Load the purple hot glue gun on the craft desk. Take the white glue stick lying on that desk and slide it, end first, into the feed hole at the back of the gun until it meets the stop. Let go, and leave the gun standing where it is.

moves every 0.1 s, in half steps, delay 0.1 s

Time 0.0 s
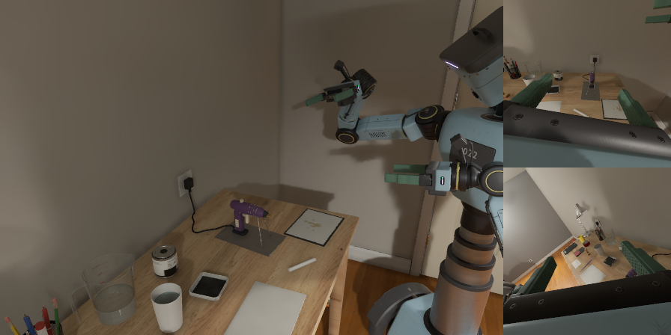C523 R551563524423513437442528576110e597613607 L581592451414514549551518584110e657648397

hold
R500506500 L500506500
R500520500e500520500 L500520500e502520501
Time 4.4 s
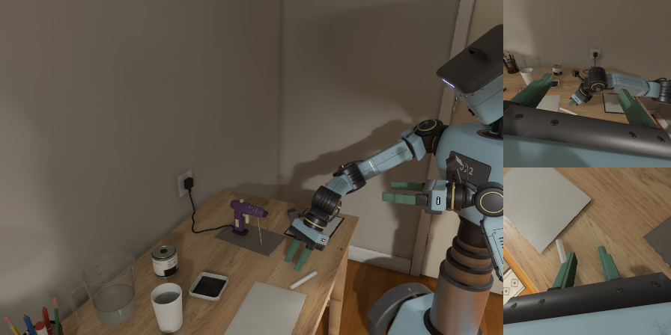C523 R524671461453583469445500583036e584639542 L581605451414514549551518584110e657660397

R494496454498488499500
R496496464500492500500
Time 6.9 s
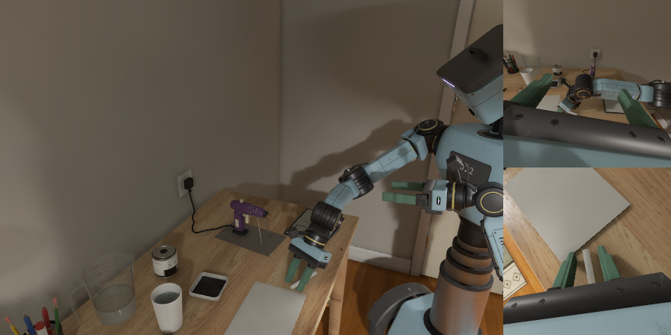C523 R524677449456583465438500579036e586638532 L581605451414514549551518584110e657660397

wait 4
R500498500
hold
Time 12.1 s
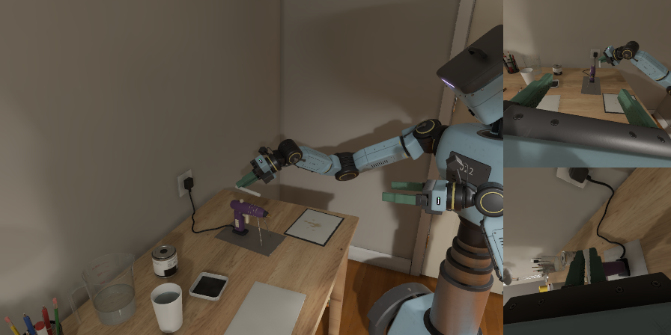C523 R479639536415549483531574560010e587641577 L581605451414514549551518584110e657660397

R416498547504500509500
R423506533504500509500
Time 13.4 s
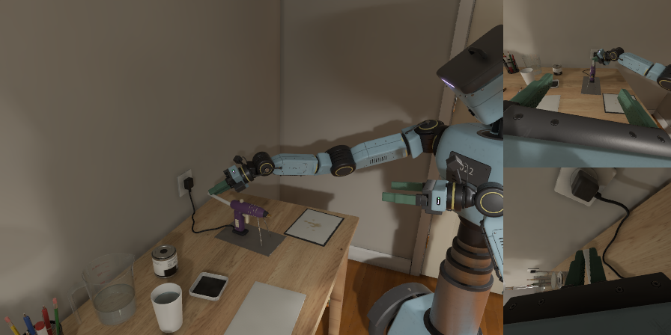C523 R458647537412544485526573563010e579629561 L581605451414514549551518584110e657660397

R506498501
R504500497
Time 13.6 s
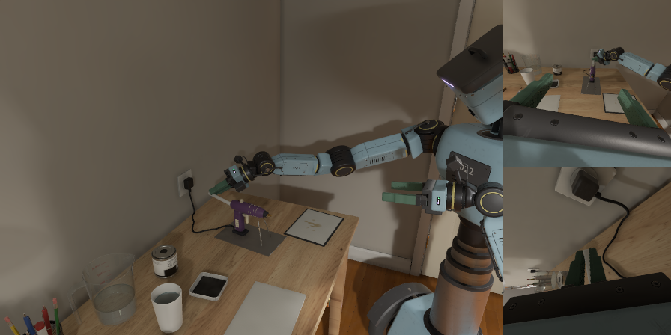C523 R459647537412544484526573563010e580630563 L581605451414514549551518584110e657660397

R504500496
R504500496
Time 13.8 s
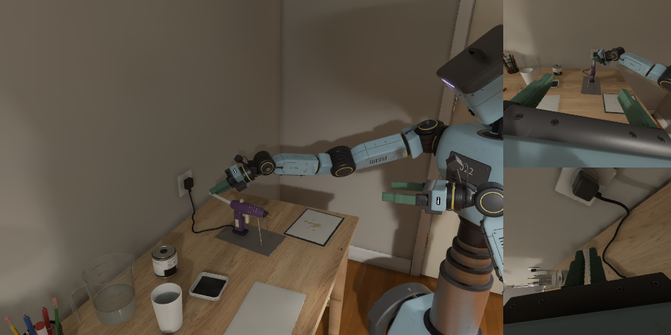C523 R459647537412544484525573563010e580631563 L581605451414514549551518584110e657660397

hold
R504498497
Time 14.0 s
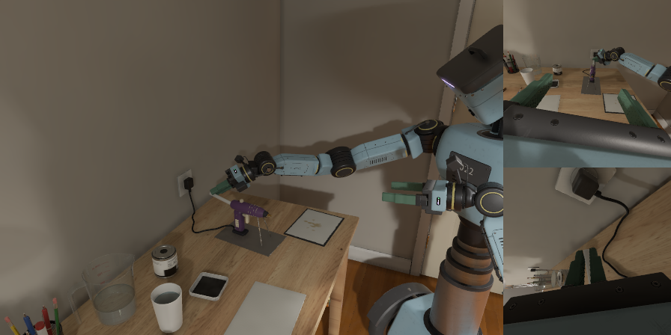C523 R459647536412544484525573563010e580631563 L581605451414514549551518584110e657660397

R504498497
R504498497
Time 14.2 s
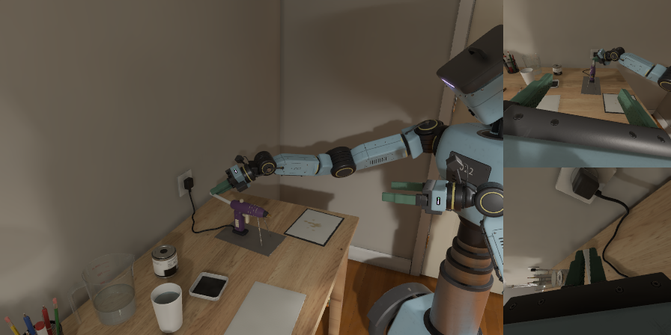C523 R460647536412544484525573563010e580632563 L581605451414514549551518584110e657660397

R504502497497500496500
R505508498495500493500
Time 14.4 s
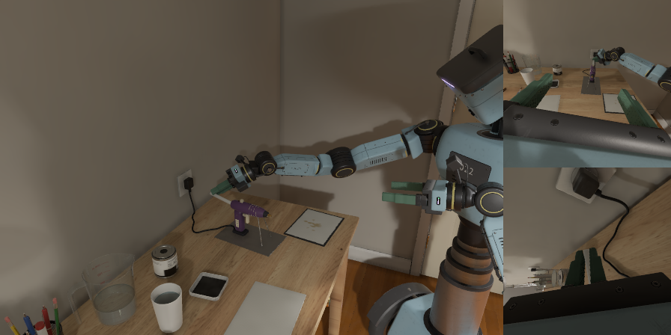C523 R460647536412545484526573563010e580632563 L581605451414514549551518584110e657660397

R507510495492500489500
R508512493493500487500
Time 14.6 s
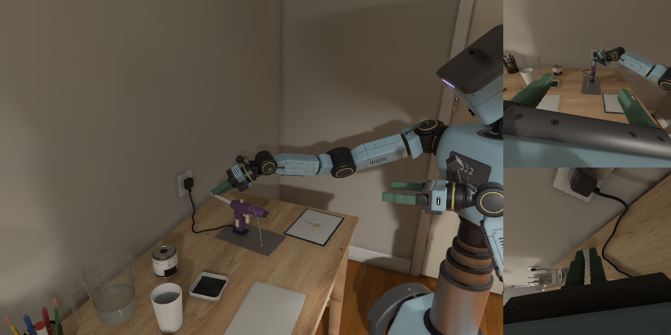C523 R461648536413547483528574561010e580632563 L581605451414514549551518584110e657660397

hold
R503502499499500497500
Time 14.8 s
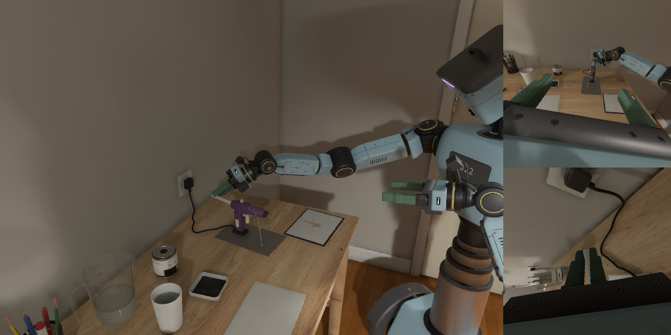C523 R462649535416550482531574559010e580631563 L581605451414514549551518584110e657660397

hold
hold
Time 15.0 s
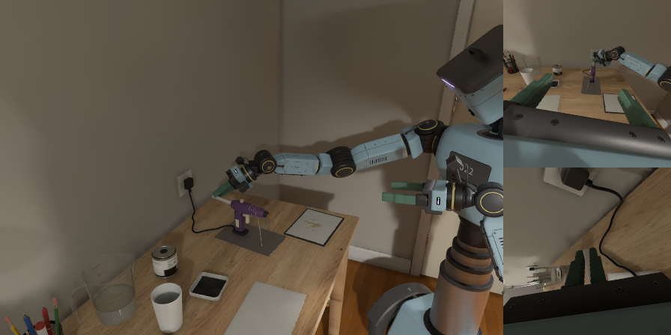C523 R462649535416551482532574559010e580631563 L581605451414514549551518584110e657660397

R507504495497500496500
R513508491495500493500
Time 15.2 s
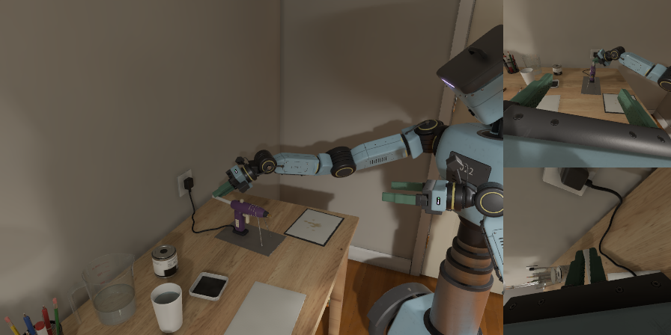C523 R462649534416552481533574559010e580632563 L581605451414514549551518584110e657660397

R520508488495500493500
R522506487495500493500
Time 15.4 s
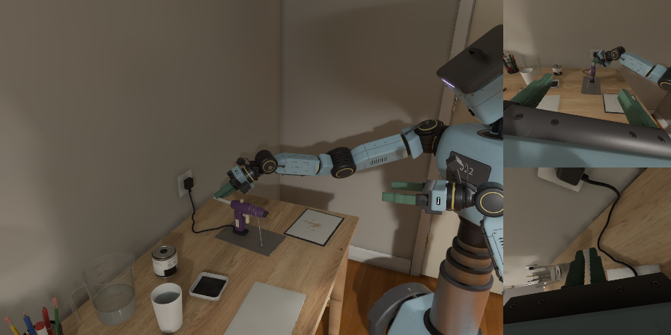C523 R464650533418553480535575557010e581633564 L581605451414514549551518584110e657660397

R523504485
R523500485
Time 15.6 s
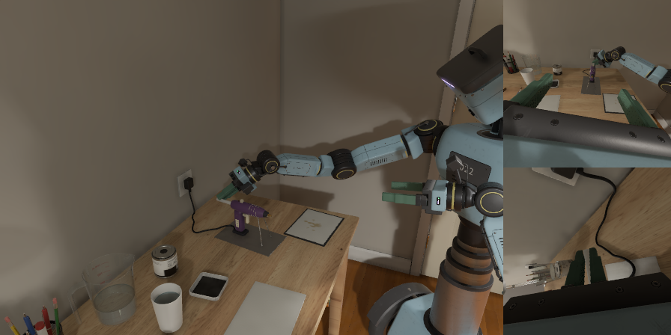C523 R467650531419555479536575556010e582635565 L581605451414514549551518584110e657660397

R523500485
R521500486
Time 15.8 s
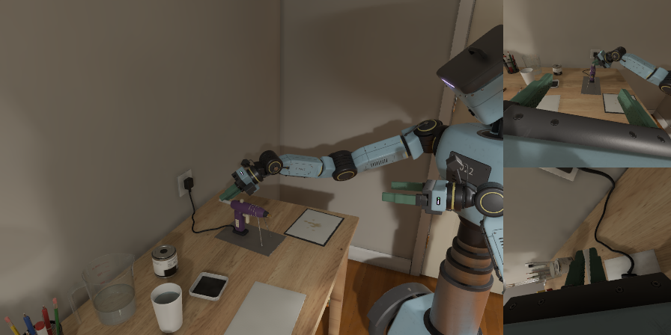C523 R469650530419555480536575556010e582636566 L581605451414514549551518584110e657660397

R517502488
R512500490
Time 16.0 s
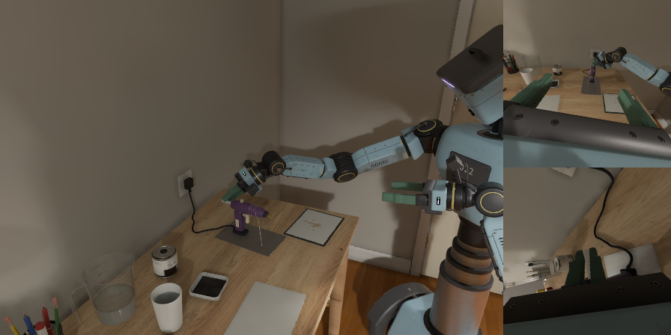C523 R471651529419555479536575556010e583638567 L581605451414514549551518584110e657660397

R508500493
R507500495
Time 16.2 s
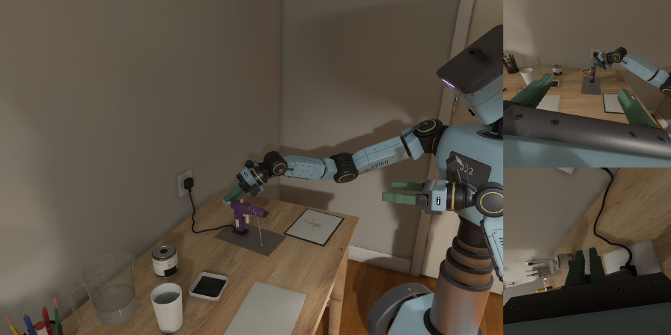C523 R472651528419555479536575556010e584639567 L581605451414514549551518584110e657660397

hold
hold
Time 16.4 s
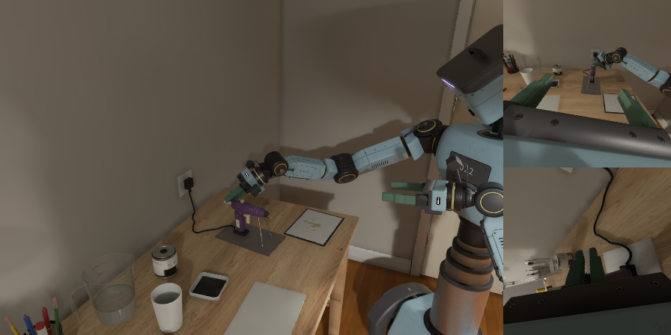C523 R473651527419555479536575556010e584640567 L581605451414514549551518584110e657660397

hold
R500500500500500500532
hold
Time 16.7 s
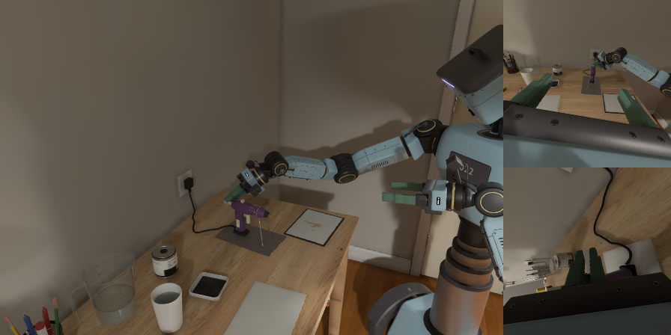C523 R473651527419555479536575556015e584640567 L581605451414514549551518584110e657660397

hold
hold
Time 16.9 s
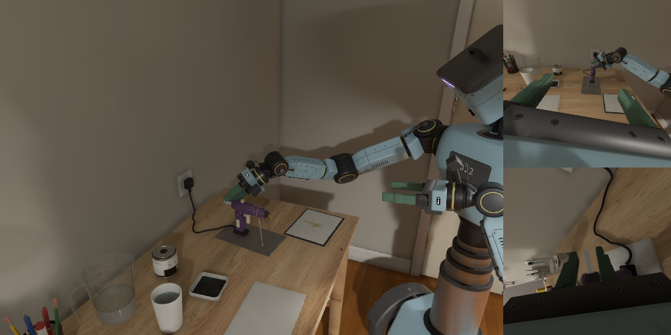C523 R473651527419555479536575556042e584640567 L581605451414514549551518584110e657660397

hold
hold
R504490509
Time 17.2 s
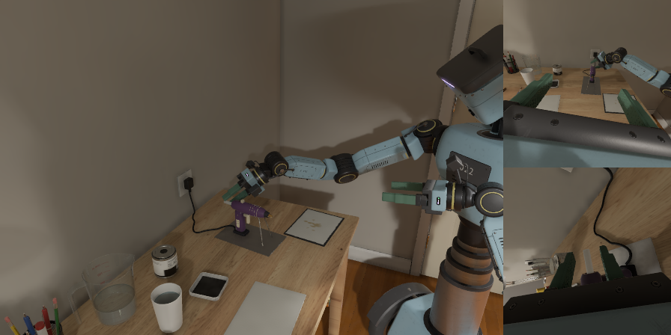C523 R473651527419555479536575556042e584640567 L581605451414514549551518584110e657660397

R517474524
R531454536
